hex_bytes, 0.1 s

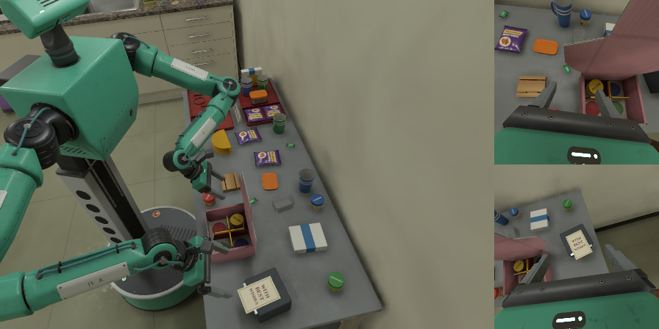R -97 782 345, 64 76 5, 9 0 -100, 110. L -140 884 714, 63 77 5, 5 2 -100, 78. Base. Camera 1045, -4 73 68, 100 5 0

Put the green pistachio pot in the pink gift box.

8008008008008008000007DF7607B57E08038174A6800800800
